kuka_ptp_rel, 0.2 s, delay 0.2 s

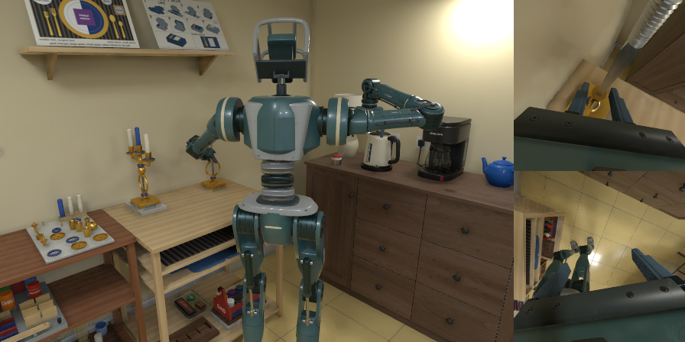R joints 114 84 -89 130 -71 108 -132, 300 -335 409, 0 0 -100, 0 -100 0, 110. L joints 38 44 -11 45 -106 54 -50, 619 532 161, 69 -19 -70, -26 -96 0, 36. Torso joints 483. Base. Camera -1283 -243 696, 93 24 -28, 25 -97 -2

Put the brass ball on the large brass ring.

R: PTP_REL {A1 -0.05, A2 0.01, A3 -0.04, A4 -0.02, A5 -0.07, A6 -0.05, A7 -0.05}
L: PTP_REL {A1 -8.31, A2 4.77, A3 3.56, A4 10.66, A5 1.90, A6 1.31, A7 5.36}
